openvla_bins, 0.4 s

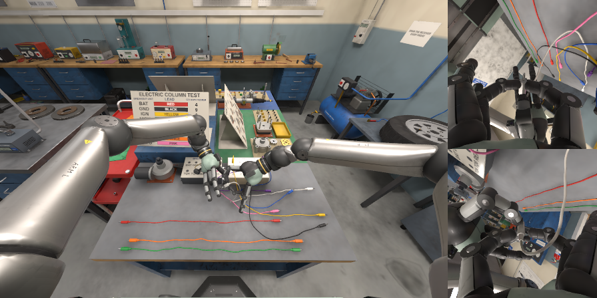R 12 145 589, -82 51 27, 49 86 -15, 17, tips 0 -19 129, 23 103 129, 0 17 131, -23 103 129. L 3 154 595, 50 85 -16, 51 -14 85, 4, tips 0 13 128, 23 -78 145, 0 -9 131, -23 -78 145. Base. Head 0 44. Camera 687, 0 -72 -70

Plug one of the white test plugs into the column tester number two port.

128 128 128 128 128 128 19 128 126 128 128 128 128 128 123 128 128 128 128 128 128 128 128 128 128 0 128 128 128 128 128 128 128 128 128 128 128 128 128 128 128 128 128
